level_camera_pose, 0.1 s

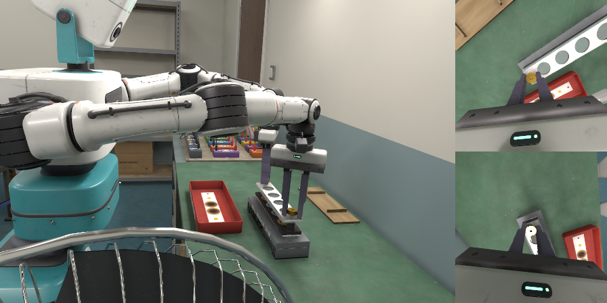R 184 364 794, 0 100 0, -94 0 33, 26. L 141 363 1034, 1 100 0, -24 0 -97, 26. Base. Camera 483, 1 26 97, 100 -5 0
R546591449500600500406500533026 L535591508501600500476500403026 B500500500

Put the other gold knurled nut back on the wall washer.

R546591449500600500431500572021 L535591509500600500434500425021
